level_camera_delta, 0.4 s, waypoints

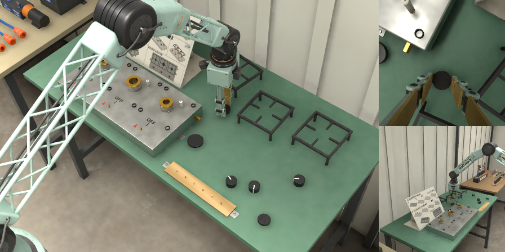R 41 1403 1234, 0 100 0, 37 0 93, 49. Camera 1435, -5 78 63, 100 6 0

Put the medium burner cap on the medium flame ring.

R491466499500500500490
